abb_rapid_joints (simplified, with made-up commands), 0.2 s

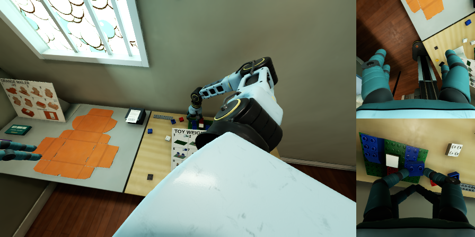R joints 28 85 -73 88 -92 44 139, 318 -515 881, 1 3 -100, 73 68 3, 24, tips 18 -19 129, 19 21 130, -19 5 126, -19 -5 125. L joints 111 42 -93 100 -73 98 -31, 458 152 1266, 0 0 -100, 0 -100 0, 112, tips 19 66 131, 19 -66 131, -19 -66 131, -19 66 131. Torso joints 872. Base. Head -52 54. Camera 98 -59 1562, 36 -46 -81, -79 -62 0
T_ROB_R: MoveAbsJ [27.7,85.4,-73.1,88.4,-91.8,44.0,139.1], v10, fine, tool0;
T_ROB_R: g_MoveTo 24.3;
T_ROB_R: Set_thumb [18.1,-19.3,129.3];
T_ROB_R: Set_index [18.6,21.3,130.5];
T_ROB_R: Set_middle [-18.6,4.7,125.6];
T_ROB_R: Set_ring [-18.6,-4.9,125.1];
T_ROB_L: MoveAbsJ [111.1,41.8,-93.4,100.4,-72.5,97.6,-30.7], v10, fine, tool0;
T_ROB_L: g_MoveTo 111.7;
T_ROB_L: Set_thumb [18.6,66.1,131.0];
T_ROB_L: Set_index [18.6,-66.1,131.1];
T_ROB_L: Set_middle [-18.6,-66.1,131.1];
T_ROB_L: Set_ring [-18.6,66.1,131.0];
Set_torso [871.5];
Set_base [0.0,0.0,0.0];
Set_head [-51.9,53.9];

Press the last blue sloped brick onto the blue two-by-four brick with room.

T_ROB_R: MoveAbsJ [25.5,83.7,-74.0,82.7,-88.1,40.5,146.0], v150, fine, tool0;
T_ROB_R: g_MoveTo 9.6;
T_ROB_R: Set_thumb [19.0,10.2,114.5];
T_ROB_R: Set_index [18.6,-23.7,100.5];
T_ROB_R: Set_middle [-18.6,-22.0,106.1];
T_ROB_R: Set_ring [-18.6,20.7,106.8];
T_ROB_L: MoveAbsJ [111.1,41.8,-93.4,100.3,-72.5,97.7,-30.7], v10, fine, tool0;
Set_head [-51.8,53.9];
